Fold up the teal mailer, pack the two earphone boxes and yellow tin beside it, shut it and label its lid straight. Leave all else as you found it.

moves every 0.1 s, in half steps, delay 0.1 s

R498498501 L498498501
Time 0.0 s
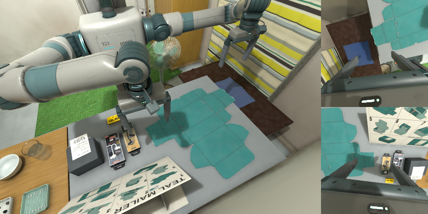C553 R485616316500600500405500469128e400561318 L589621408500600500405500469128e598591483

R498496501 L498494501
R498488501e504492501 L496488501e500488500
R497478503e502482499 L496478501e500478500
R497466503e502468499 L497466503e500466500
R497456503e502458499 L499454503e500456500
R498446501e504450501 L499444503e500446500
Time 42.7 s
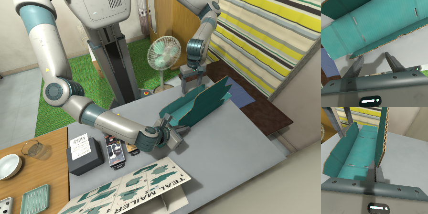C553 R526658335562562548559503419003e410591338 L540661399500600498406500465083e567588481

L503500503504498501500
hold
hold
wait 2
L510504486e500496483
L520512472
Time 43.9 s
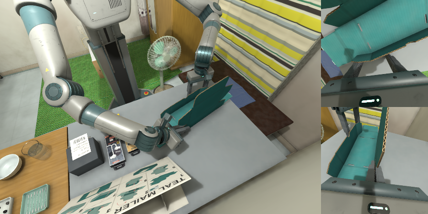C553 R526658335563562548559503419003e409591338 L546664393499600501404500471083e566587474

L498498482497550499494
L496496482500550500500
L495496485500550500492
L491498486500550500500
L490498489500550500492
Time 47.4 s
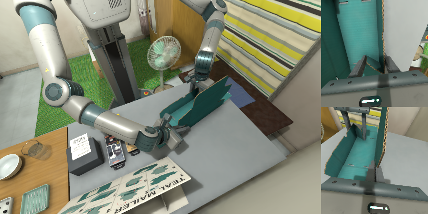C553 R526658335563562548559503419003e409591338 L545664382500600500436500577065e567579462

L510484486
L504470494499500498506
L500452500
L498438505500500500506
L496428506
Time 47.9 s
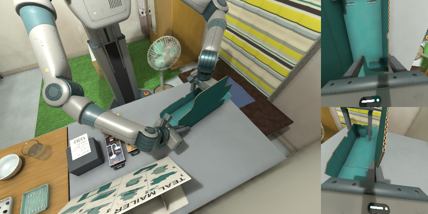C553 R526658335563561548559503419003e409591338 L547659379501600500436500577090e569576461

L497426510499500503486
L507428513496500506500
L523432517491500512460
L547450524484500521460
L571472528478500529460e530478597
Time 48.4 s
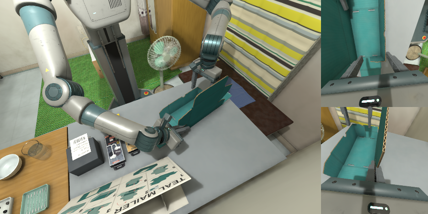C553 R526658335563561548559503419003e409591338 L549644382496600497436500577085e574570468

L587490529473500533460
L595498521472502535460
L600514500472504535479
L603530480473508533490
L596540459478510527500
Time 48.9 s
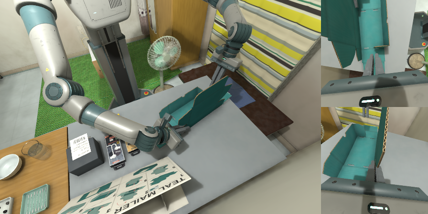C553 R526658335562562548559503419003e409591338 L568643385472594478437499578000e576570484

L582542450480508522500
L555544440486506515500
L529548432491502510500
L492546435
L462544448498500501500
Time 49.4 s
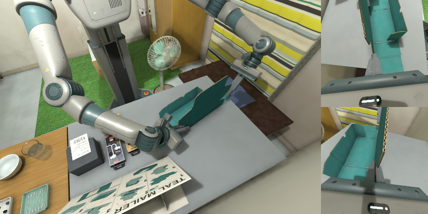C553 R526658335562562548559503419003e409591338 L583653374457585469441500581000e570577466

L446530479497500503500
L446516511494500506500
L452504532489500512500e504520552
L450498533487500517500
L443500520484500521500
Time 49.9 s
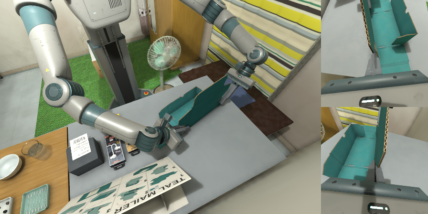C553 R526658335562562548560503420003e410591338 L574658372454582466441500581000e569581469

L438502505485500522500
L438502486483496523500
L441502472485492522500
L446502462485488522500
L449500459484488521500
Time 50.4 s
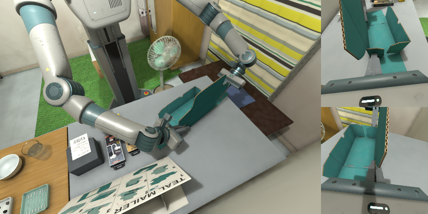C553 R525658335562562548560503420003e410591338 L563659372443569456439500580000e566588476

L459500457487484517500
L480498456491478510500
L493498469495480504500
L498496482498488501500
hold
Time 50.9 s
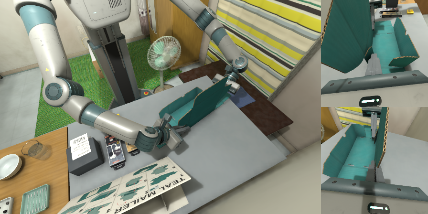C553 R526658335563562548559503419003e409591338 L557659363443559443429500570000e562594477

L500498500500498500500
L498498501
hold
hold
hold
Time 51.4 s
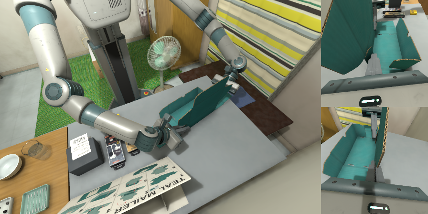C553 R526658335563562548559503419003e409591338 L557659363444559442428500569000e562594477

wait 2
L501494515e507492508
L503490533
L516484550501504497500
L528480556503508497500
L539476556503514497500
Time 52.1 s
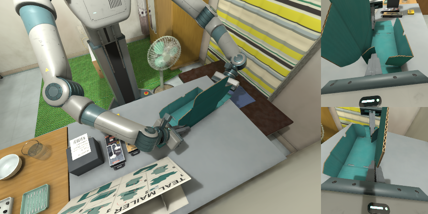C553 R526658335563562548559503419003e409591338 L559657370443560443429500571000e564592483

L546476558503516497500
L559480564503514497500
L573488574503510497500
L584496581503508497500
L589498583503508497500e516474497
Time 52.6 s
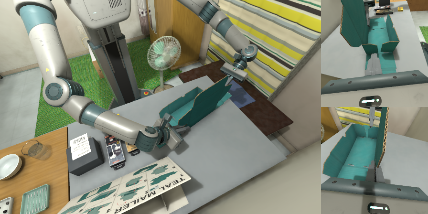C553 R526658335563562548559503419003e410591338 L573654384440562450436500577000e568587486

L588498581501508497500e515472488
L586498582501508497500
L587498584503506497500
L586498582503506497500
L562498561
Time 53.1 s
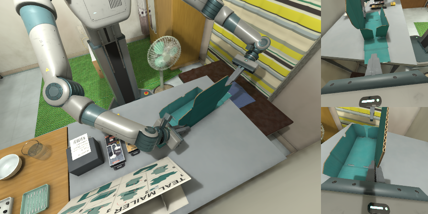C553 R526658335562562548559503419003e410591338 L592654402439564454440500580000e571581484

L531496534502504499500
L506498511
hold
hold
hold
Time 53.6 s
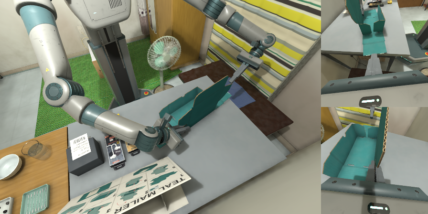C553 R526658335563562548559503419003e409591338 L596654406438564455441500581000e571580480

hold
hold
hold
L494494500
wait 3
L496496501528472518500
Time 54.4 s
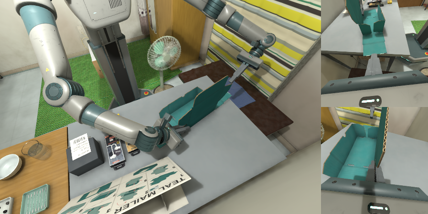C553 R526658335562562548559503419003e410591338 L596654406438564455441500581000e571580480

R498498501499500498500 L496496501554444538500
R496494499502500495500 L496498501576422552500
R495490498505500490500 L496498501581416556500
R494486496508500487500 L494496502584416557500e502490489
R492484496509500484500 L494496502582414558500
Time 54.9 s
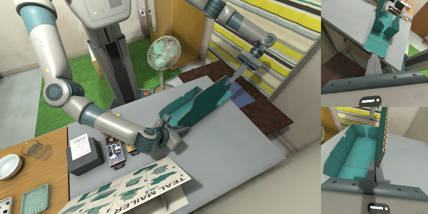C553 R525657335565558549559503419003e409592339 L596654406438565455422446530000e572580481

R494488500 L496496501582414558500
L494500500579420555500
L485514495556444539500
L474528488529470522500
L463532479
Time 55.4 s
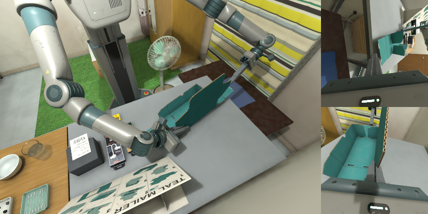C553 R525656334567554551559503419003e408594340 L595656405438564455448423463000e571580480

L455524474499498503500
R498496501 L451510469497500503500e491512499
L446500468496500506500
R499500503499500503500 L453474470491500512500
R501504504494500508500 L459454474487500517518
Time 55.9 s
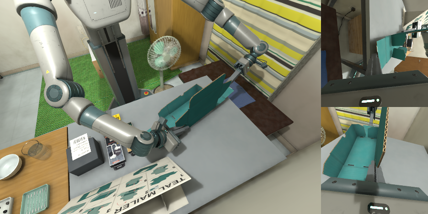C553 R525656334567554551559503419003e408594340 L585659398436561454451421464000e570583481

R502508506491500512500e514482491 L459444474484500521500
R502510506489500512500e516478490 L453452470484500521519
R501510504490500514500e516478492 L446474466485500518500
R501506504489500512500 L442494461490500514509
L442504461
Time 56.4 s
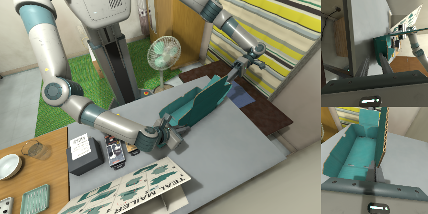C553 R526657335562562547559503419003e410590337 L576652392428546448462411473045e568586482

R497506503496500506500 L444504463497500503505
L446494466499500498500
L448486468502500495505
L451478471507500489500
L453474470511500483500e518472515
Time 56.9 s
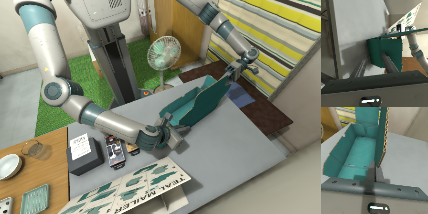C553 R526657335562562547559503419003e410590337 L565651384429548448462412472055e567588484

L456474473517500477500
L461476474522500471500
R496506501 L462482475524500466500
L462486475523500464503
L465494479525500463503
